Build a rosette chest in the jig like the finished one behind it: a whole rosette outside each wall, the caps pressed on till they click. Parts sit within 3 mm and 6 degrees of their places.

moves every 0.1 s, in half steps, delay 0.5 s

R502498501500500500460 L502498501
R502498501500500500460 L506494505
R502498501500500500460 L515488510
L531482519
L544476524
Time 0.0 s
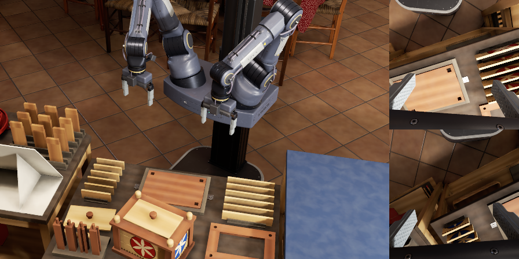C538 R457775643500600500585500447110e462676711 L534774601500600500585500447110e589675641

R500500503500500500460 L552478528
R499500502500500500460 L556482529
R499500502500500500473 L547488524
L535494520
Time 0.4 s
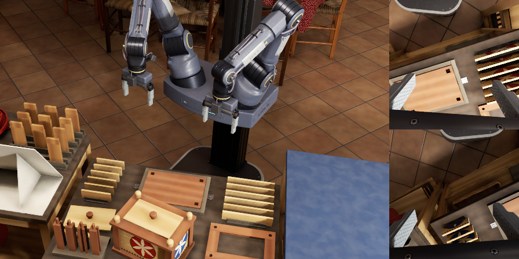C538 R457774643500600500585500447098e462676710 L538772603500600500585500447110e592675644

R502498501 L520498513
hold
hold
hold
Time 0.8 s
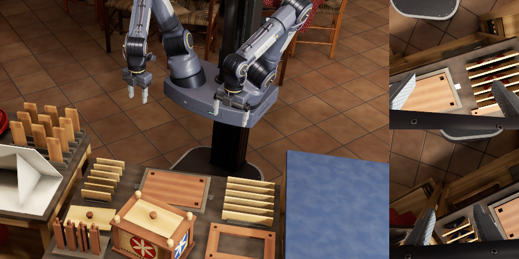C538 R457775643500600500585500447042e462677710 L548768608499600500585500447110e601674654

hold
hold
R500498503 L502498501
R502498504
L500496503
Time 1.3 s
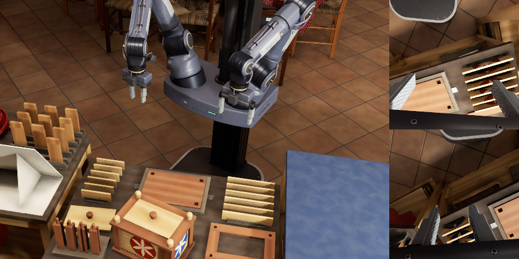C538 R457774643500600500585500447042e462677710 L551768609500600500585500447110e603674656

R500498503 L500498503
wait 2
B500499502
B501498508
B502495517
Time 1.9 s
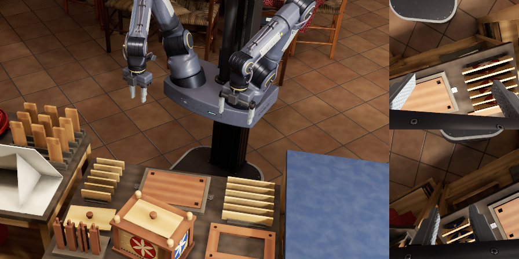C538 R457774643500600500585500447042e462676711 L551768609500600500585500447110e603674656

B503493525
B503490533
B504488541
B505485549
B506484555
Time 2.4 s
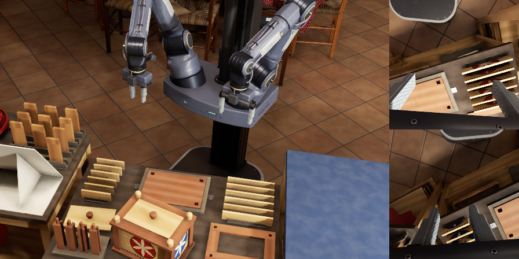C538 R457774642500600500585500448042e461676709 L552768610500600500585500448110e603674658

B507482561
L500498503 B508481566
B508479572
B509478576
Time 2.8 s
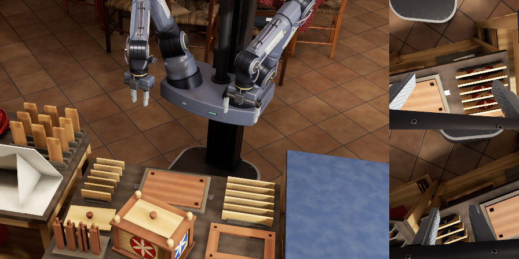C538 R460774634500600500590500457042e457676700 L558768612500600500590500457110e604674666

B509476582
B510476584
B510475586
B510475584
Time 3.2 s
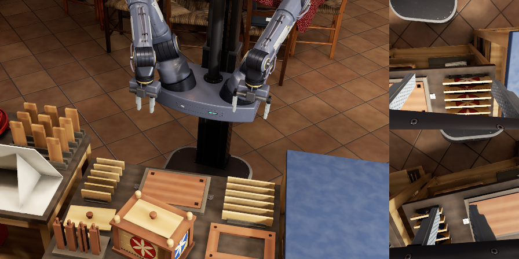C538 R468774621500600500597500475042e452677685 L567768617500600500597500474110e603674679

B510475585
B510476585
B510476584
B510476581
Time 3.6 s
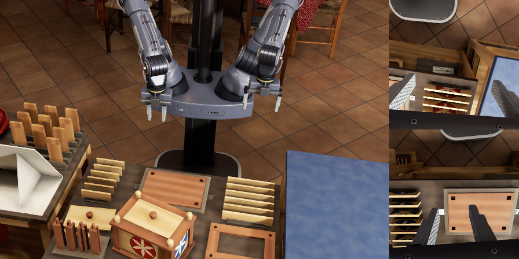C538 R481774607500600500600500498042e450677665 L579768627500600500600500498110e598674696

B509478576
B508479574
B507481567
R500498503498500499500 B507481563
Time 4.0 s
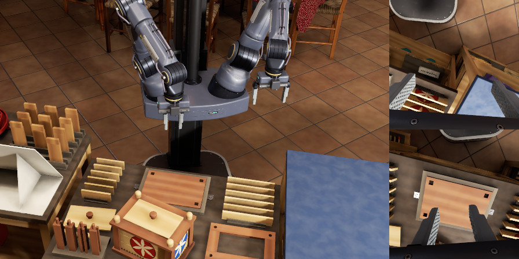C538 R498774596500600500597500523042e454677645 L587768640500600500597500523110e589674711

B507483556
R499500502 B506485550
B504488542
B503490536
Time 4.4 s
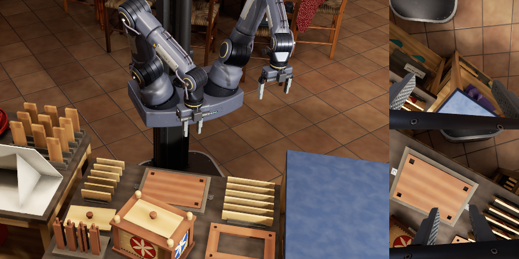C538 R514774590500600500590500544042e461676628 L592768653500600500590500544110e579674723

B503492527
B502494518
B501497509
hold
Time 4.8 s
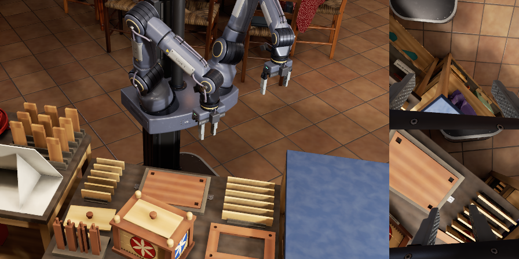C538 R527774588500600500582500558042e467676618 L594768662500600500582500558110e570674729

hold
hold
hold
R487500490500498500500
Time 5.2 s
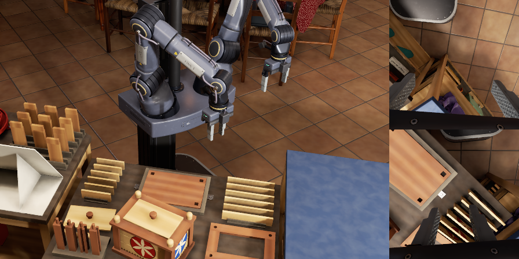C538 R533774588500600500577500564042e470676614 L594768666500600500577500563110e566674731

R472502478500494500500
R448506457500490500500
R428510439500486500500
R415514426500482500500
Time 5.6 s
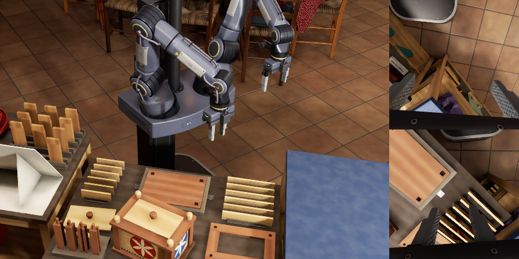C538 R533774588500600500577500564042e470676614 L594768667500600500577500564110e566674731

R408514420500480500500
R404514418500480500500
R404512418500480500500
R408512420497480500500
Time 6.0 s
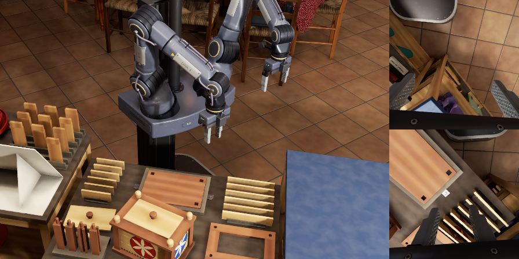C538 R526775581500600500574500568042e465677613 L594768667500600500577500564110e566674731

R406514419497480500500
R404514418499480502500
R406514419500480500500
R406514419500480500500
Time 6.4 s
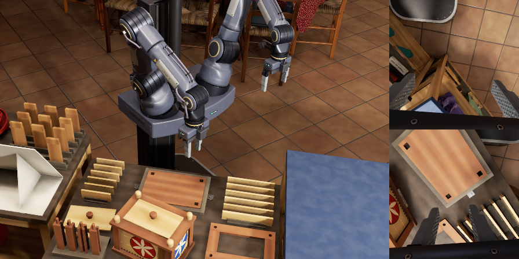C538 R507779564500600501563499577042e459678611 L594768667500600500577500564110e566674731

R407512417499482502500
R407512417499480502500
R406514419498480499500
R408514420498480499500
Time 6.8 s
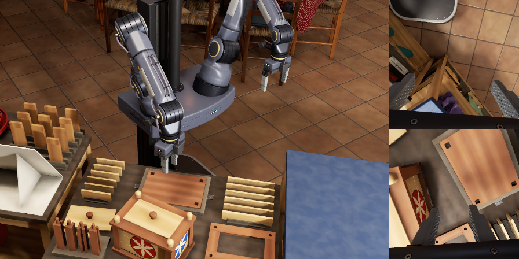C538 R487782547500600500552500586042e456682605 L594768667500600500577500564110e566674731

R406514419499480502500
R406516416499480502500
R409518419497480500500
R419518429497482500500
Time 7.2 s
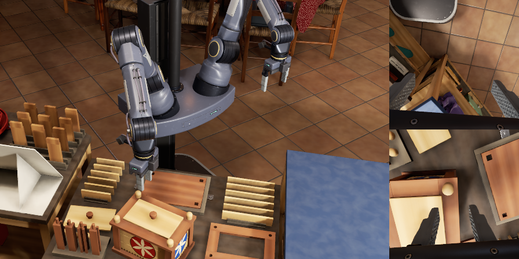C538 R470784531500600501541499591042e454687598 L594768667500600500577500564110e566674731

R430518440499486502500
R451518459499490502500
R473516476
R487508490
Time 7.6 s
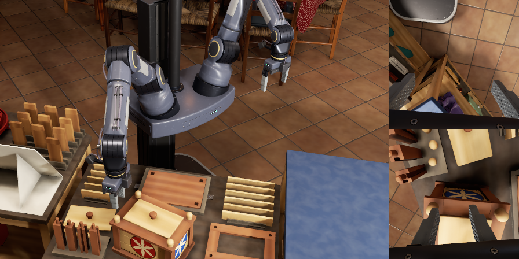C538 R448788512500600501525499597042e448704583 L594768666500600500577500564110e566674731

R497500498
hold
hold
R500498503500498500500
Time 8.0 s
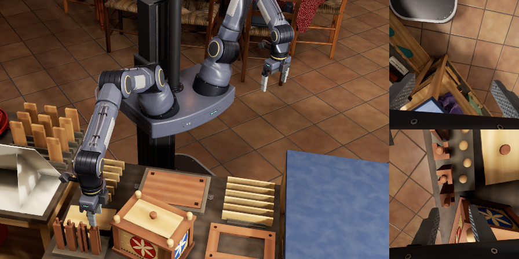C538 R435793500500600501516499599042e445717575 L594768666500600500577500564110e566674731

hold
R502508501
R504528501
R504546501
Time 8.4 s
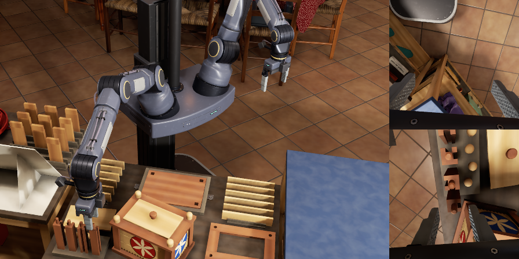C538 R434794499500600500516500599042e445718575 L594768666500600500577500564110e566674731

R502556504
R500550503
R499534502
R499516502
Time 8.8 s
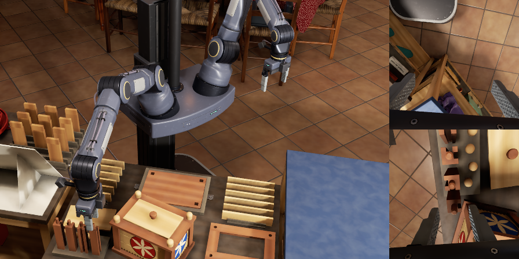C538 R434797499500600500515500599042e445719574 L594768666500600500577500564110e566674731

R500504503
hold
R500498503498500499460
R500498503498500499460
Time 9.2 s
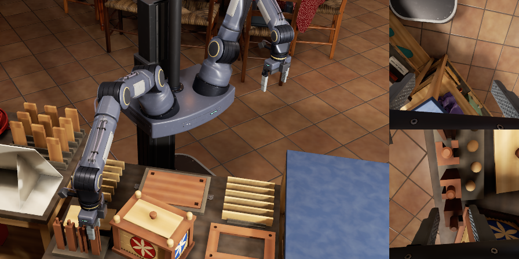C538 R434807499500600500515500599042e445723573 L594768666500600500577500564110e566674731

R500496503500500500460
hold
hold
R500498503500500500469
hold
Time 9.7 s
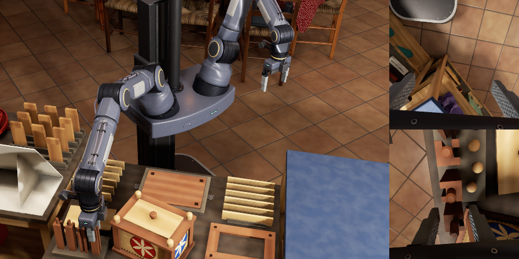C538 R434808499500600500515500599042e444723573 L594768666500600500577500564110e566674731

hold
hold
hold
hold
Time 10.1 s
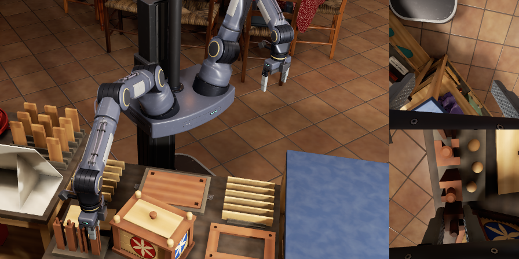C538 R434808499500600500515500599024e445724573 L594768666500600500577500564110e566674731

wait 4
R502498504
hold
hold
hold
R502482501
R502462501
R500436503
R500424510
R504436544
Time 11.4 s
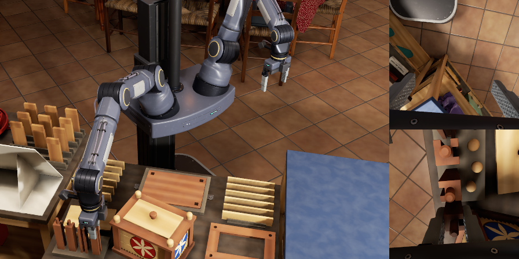C538 R434808499500600500515500599024e445723573 L594768666500600500577500564110e566674731

R510458581
R517476608
R525490624
R537504628
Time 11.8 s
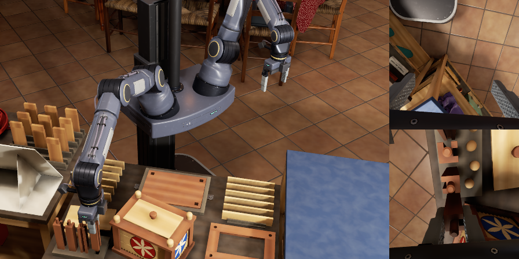C538 R434797500500600500515500599024e445718575 L594768666500600500577500564110e566674731

R548510627
R561512624
R568512617
R579512607
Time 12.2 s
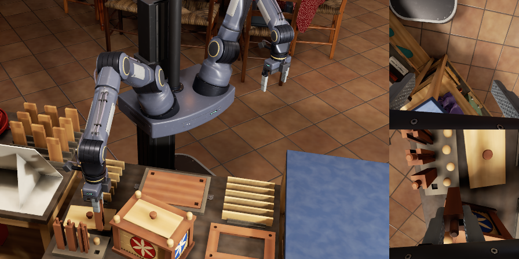C538 R438791519500600499515501599024e444697590 L594768667500600500577500564110e566674731

R586514601
R580518583
R569524567
R548528543501502498500
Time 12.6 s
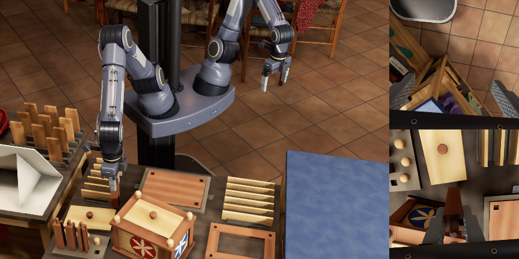C538 R450794544500600499515501599024e445684605 L594768667500600500577500564110e566674731

R524528521
R505520507
R499508502
hold
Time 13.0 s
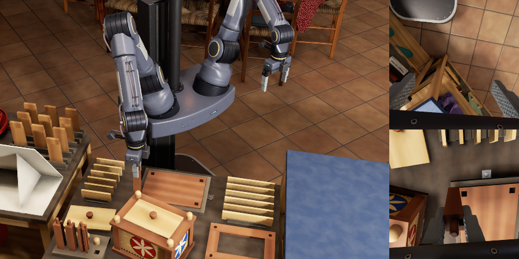C538 R465797561500600500515500599024e448680610 L594768667500600500577500564110e566674731

hold
hold
hold
hold
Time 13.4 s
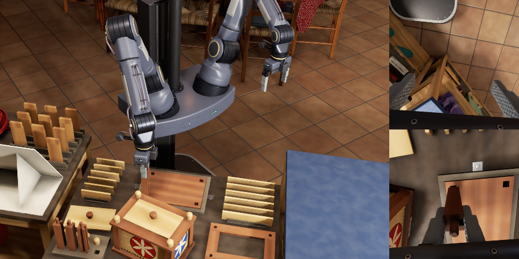C538 R469802564501600500516500599024e449681608 L594768666500600500577500564110e566674731

R497500500
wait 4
R499500502
R497502500
R497504500
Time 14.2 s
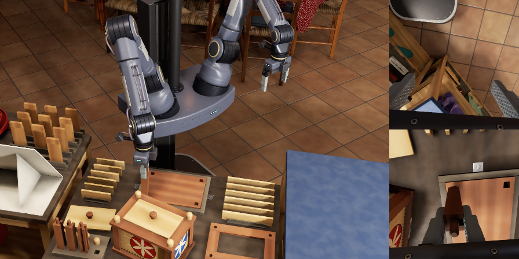C538 R469802564500600500516500599024e449681608 L594768667500600500577500564110e566674731

R499504502
R499506502
R499508502
R499510502
R500508503
R499508502
